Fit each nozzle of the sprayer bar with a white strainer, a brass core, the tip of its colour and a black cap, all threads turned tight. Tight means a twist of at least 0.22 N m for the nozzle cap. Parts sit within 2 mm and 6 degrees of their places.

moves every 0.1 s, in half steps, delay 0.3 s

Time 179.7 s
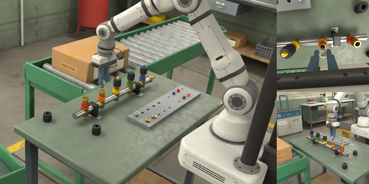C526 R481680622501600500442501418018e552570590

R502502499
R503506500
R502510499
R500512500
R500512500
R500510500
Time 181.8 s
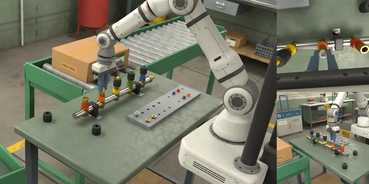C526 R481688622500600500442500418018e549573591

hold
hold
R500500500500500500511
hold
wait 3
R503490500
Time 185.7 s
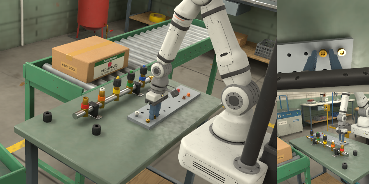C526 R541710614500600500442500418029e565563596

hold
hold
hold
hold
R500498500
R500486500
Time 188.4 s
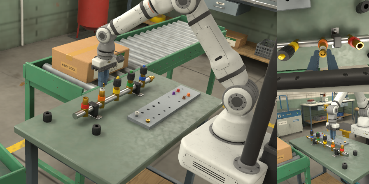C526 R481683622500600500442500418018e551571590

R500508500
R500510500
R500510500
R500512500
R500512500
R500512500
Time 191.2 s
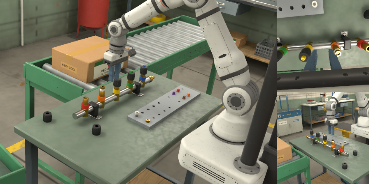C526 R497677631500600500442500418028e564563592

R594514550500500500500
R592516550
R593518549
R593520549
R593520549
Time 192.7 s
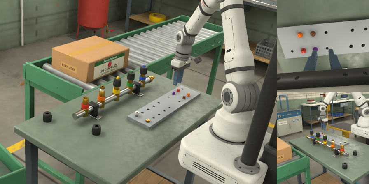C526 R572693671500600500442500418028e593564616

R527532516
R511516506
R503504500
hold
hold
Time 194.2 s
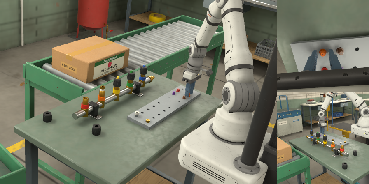C526 R586709678500600500442500418028e597572628

hold
hold
hold
hold
hold
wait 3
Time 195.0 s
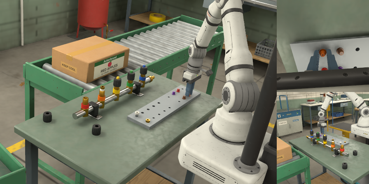C526 R586709678500600500442500418012e597572628

R500496500
R500480500500500500504
R496464498
R477450486
R454446474
R429448461
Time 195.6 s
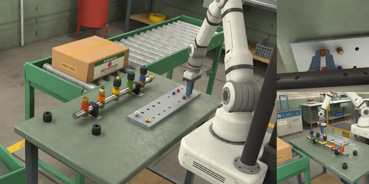C526 R586707678500600500442500418011e597570626

R412454454
R406460450
R403464450
R401466448
R401468448
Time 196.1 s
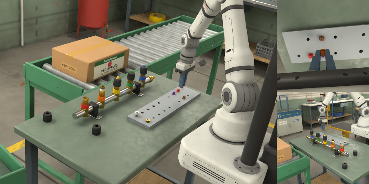C526 R569694669501600500442501418011e590562612

R401470448
R401472448
R400476447
R400478447
R400478447
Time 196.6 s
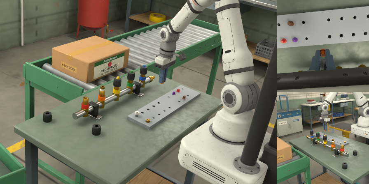C526 R543685655501600500442501418011e580559602

R399478448
R399482448
R399484448
R400486447
R400488447
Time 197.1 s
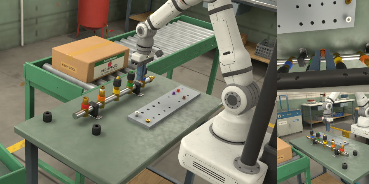C526 R516679641500600500442501418011e569561595

R401496448
R408504453
R433514463
R459520477
R482514492
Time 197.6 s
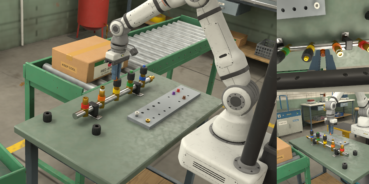C526 R489677626501600500442501418011e556567590

R496504498
hold
hold
hold
R500504500
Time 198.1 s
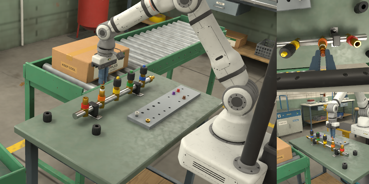C526 R481680622500600500442500418011e552570590

R502506499
R502510499
R501510502
R501512502
R500512500
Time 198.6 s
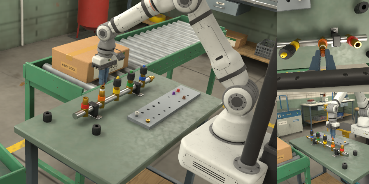C526 R481681622500600500442500418011e552570590

R500510500
R500510500
R500500500
hold
hold
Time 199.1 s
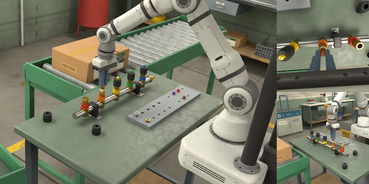C526 R481683622500600500442500418011e551571590

hold
hold
hold
R500500500500500500513
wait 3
R500498500
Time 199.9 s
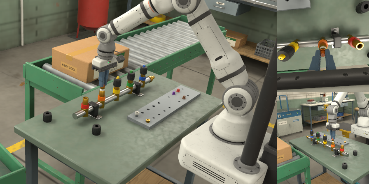C526 R481683622500600500442500418011e551571590

R500484500500486500500
R500468497500470500526
R501458483500462500500
R501456467500460500500
R500480439500460500500
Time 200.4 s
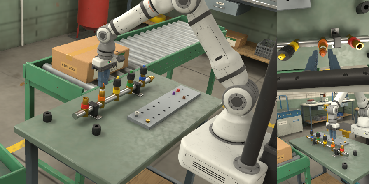C526 R481681622500600500448500414029e552570590

R499510413500462500500
R498538403500462500500
R498552403500460500500
R499560408500460500500
R499564411500462500500
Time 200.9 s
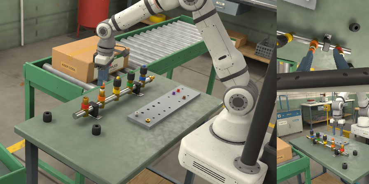C526 R481677607500600500482500402050e554566581

R499568416500462500500
R499570426500460500500
R499560448499460498500
R499544469497464500500
R499524487498476501500
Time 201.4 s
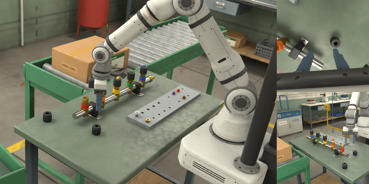C526 R481694584500600501519501402050e546571572

hold
hold
R500498500
hold
R500502497
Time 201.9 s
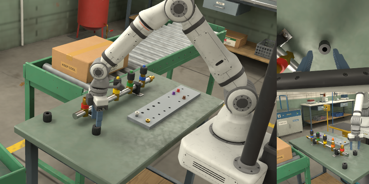C526 R481702578500600500540500408050e542573571

R503508495
R506516495
R505522496
R502530499
R500534500
R500528500
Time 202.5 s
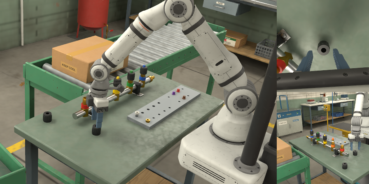C526 R482704577500600500540500408050e541575570

R500520500
R502512499
hold
hold
R500498500500500500470
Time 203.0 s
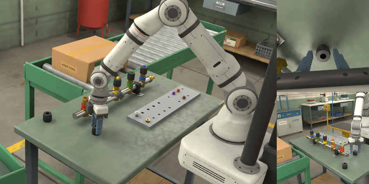C526 R482711577500600500540500408050e537578571

hold
hold
hold
hold
hold
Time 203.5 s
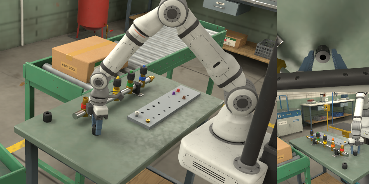C526 R482711577500600500540500408035e537578571

R500498500500498500500
R500490500500486500500
R500476503500470500500
R502456514500462500500
R501440531500460500500
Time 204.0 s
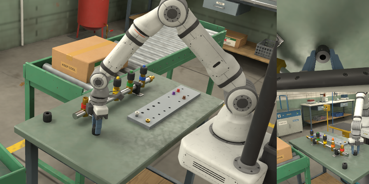C526 R482711577500600500544500410033e538578571

R500430548500462500500
R500424561500462500500
R500424569500462500500
R501426574500460500500
R501432577500460500500
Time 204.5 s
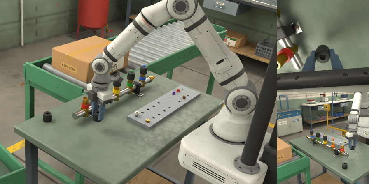C526 R482695586500600500572500431033e546570574

R499434578502460499500
R499438581502462499500
R500444582500462500500
R500464579500460500500
R501484571500460500500
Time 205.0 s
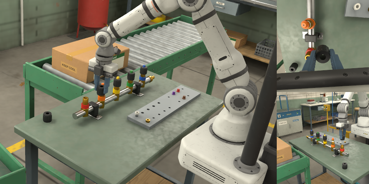C526 R481677607500600500592500462033e554566582

R498508547500460500500
R500524524501462502500
R501520507503476500500
R501508502
hold
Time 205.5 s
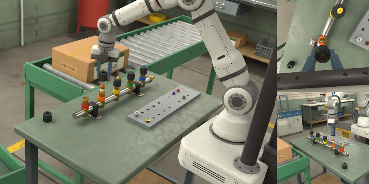C526 R481674622500600500600500497033e554568589

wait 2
R500502497
R500506497
R499510498
R499510498
R500510500
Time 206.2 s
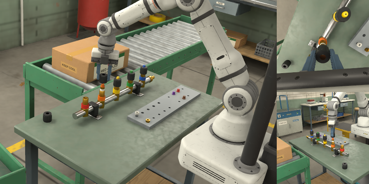C526 R481676622500600501600500501033e553568589

R500510500
R500510500
R500510500
R502510499
R502512499
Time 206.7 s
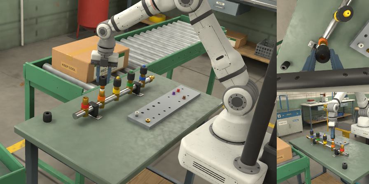C526 R481679622500600501600500501033e552569589

R500512500
R500512500
R500510500
R500510500
R500510500
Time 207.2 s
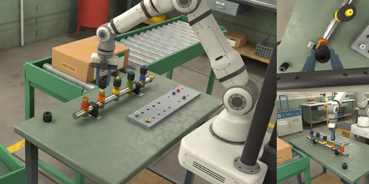C526 R481682622500600501600500501033e551571590

R500510500
R500510500
R500510500
R500510500
R500512500
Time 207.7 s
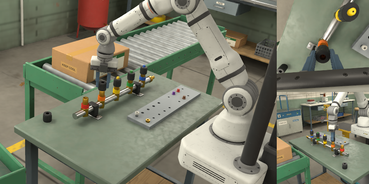C526 R481685622500600501600500501033e550572590

R500512500
R500512500498500501500
R500500500500500500500
hold
hold
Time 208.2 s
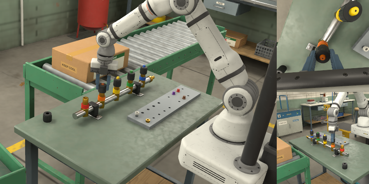C526 R481687622500600500600500501033e549573591

hold
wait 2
R500500500500530500500
R500502500500562500500
R500502500500586500500
R500502500500600500500
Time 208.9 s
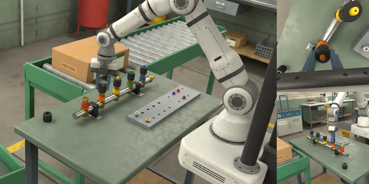C526 R481687622500600500600500493033e549572591

R500502500500606500500
R500502500500606500500
R500502500500606500500
R500502500500608500500
R500502500500608500500
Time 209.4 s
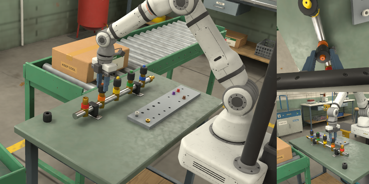C526 R481687622500600500557500418033e549573591

R502502499500608500500
R502502499500606500500
R502502499500606500500
R502502499500608500500
R502502499500608500500
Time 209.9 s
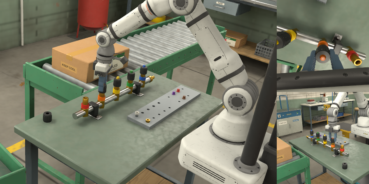C526 R481687622500600500463500407033e549573591

R502502499500606500500
R500502497500606500500
R500502497500608500500
R500502497500608500500
R500502497500606500500
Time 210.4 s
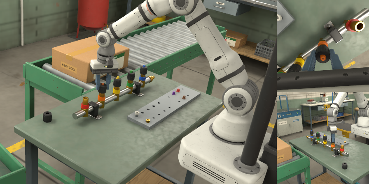C526 R481687622500600500402500480033e549573591

R500502497500606500500
R500502497500608500500
R499502498500608500500
R499502498500606500500
R499502498500604500500
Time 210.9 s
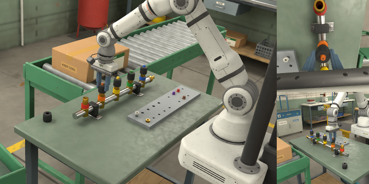C526 R481687622499600500429500571033e549572591

R499502498500590500500
R499502498500570500510
R499502498499540498500
hold
R499502498500502500500
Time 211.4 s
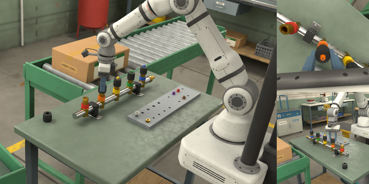C526 R482687622499600500507500600033e549572591

hold
hold
hold
hold
R500498500500494500500
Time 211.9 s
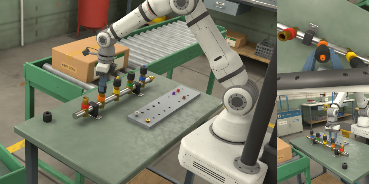C526 R482687622500600500513500599038e549573591

R500498500500468500500
R500500500500436500500
R500500500500410500500
R500500500500396500500
R500500500500390500500
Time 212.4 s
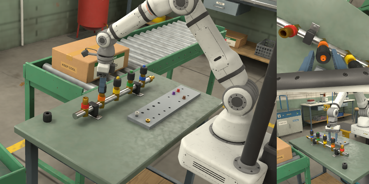C526 R481688622500600500489500599043e549573591

R500500500500390500500
R500500500500390500500
R500498500500388500500
R501498502500388500500
R501500502500388500500
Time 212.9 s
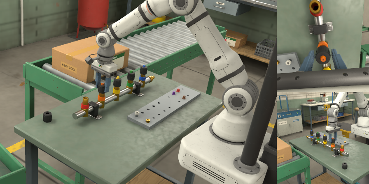C526 R481688622500600500411500545043e549573591

R500500500500388500500
R500500500500390500500
R502500499500390500500
R502500499500388500500
R500500500500388500500
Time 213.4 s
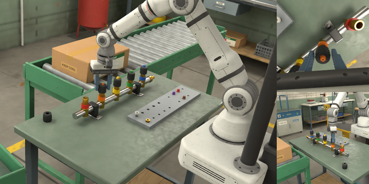C526 R481688622500600500415500447043e549573591

R500498500500388500500
R500500500500388500500
R500500500500388500500
R500500500502390499500
R500498500500390500500
